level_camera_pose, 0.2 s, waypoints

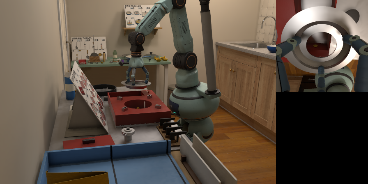R -9 402 1533, 0 100 1, 25 -1 97, 103, tips 0 -59 146, 53 28 147, -53 28 148. Base. Camera 535, 0 29 96, 100 0 0
R498600633500600501525499597103t500500500i500500500m500500500 B500500500

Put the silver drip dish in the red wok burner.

R498600620500600500511500599131t500489499i514508497m486508497
